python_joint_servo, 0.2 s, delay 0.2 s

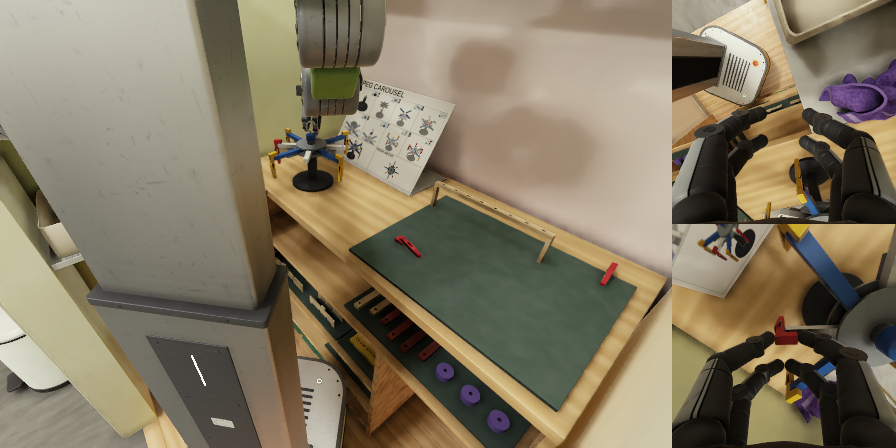R joints -16 47 15 46 133 134 -35, 650 -22 153, 0 6 -100, -100 -3 0, 25, tips 18 -17 147, 18 23 147, -18 8 146, -18 -8 146. L joints -3 -60 87 91 114 158 -40, 338 171 157, 2 -5 -100, 91 41 0, 39, tips 18 27 147, 18 -27 146, -18 -27 147, -18 27 146. Torso joints 748. Base. Camera -433 -276 558, 79 12 -60, 16 -99 0
right.servo_j([-0.277, 0.817, 0.255, 0.795, 2.325, 2.345, -0.606])
right.gripper.move(0.025)
right.move_thumb(0.018, -0.017, 0.147)
right.move_index(0.018, 0.023, 0.147)
right.move_middle(-0.018, 0.008, 0.146)
right.move_ring(-0.018, -0.008, 0.146)
left.servo_j([-0.058, -1.043, 1.516, 1.590, 1.991, 2.763, -0.701])
left.gripper.move(0.039)
left.move_thumb(0.018, 0.027, 0.147)
left.move_index(0.018, -0.027, 0.146)
left.move_middle(-0.018, -0.027, 0.147)
left.move_ring(-0.018, 0.027, 0.146)
torso.move(0.748)
base.move(0.000, 0.000, 0.000)

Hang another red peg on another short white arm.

right.servo_j([-0.262, 0.763, 0.372, 0.809, 2.220, 2.488, -0.717])
right.gripper.move(0.046)
right.move_thumb(0.018, -0.028, 0.147)
right.move_index(0.018, 0.036, 0.146)
right.move_middle(-0.018, 0.026, 0.146)
right.move_ring(-0.018, -0.027, 0.146)
left.servo_j([-0.058, -1.044, 1.516, 1.591, 1.990, 2.763, -0.701])
left.move_thumb(0.018, 0.028, 0.146)
